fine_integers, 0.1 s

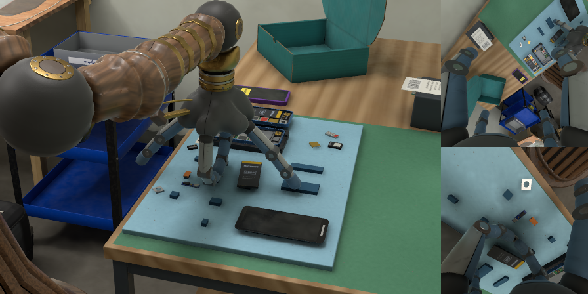R 570 -38 19, 0 0 -100, 6 100 0, 7, tips 0 -13 163, 142 0 161, 0 14 163, -143 0 160. L 739 284 449, 0 0 -100, 0 -100 0, 195, tips 0 110 179, 110 0 179, 0 -110 179, -110 0 179. Camera 794 -1040 629, -19 86 -47, 98 22 1
57027,-3751,1894,1003,31399,4,727,0,-1312,16312,14196,2,16057,-21,1375,16319,-14268,2,16005,73853,28351,44931,-31400,-2,46,19540,0,10966,17888,10974,-4,17883,0,-10978,17882,-10982,-3,17879

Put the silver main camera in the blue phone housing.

57005,-3760,1865,1015,31404,1,354,0,-1211,16244,14063,2,16184,-21,1159,16162,-14081,2,16210,73832,28332,44946,-31407,-13,27,19540,0,10966,17888,10974,-4,17883,0,-10978,17882,-10983,-3,17879
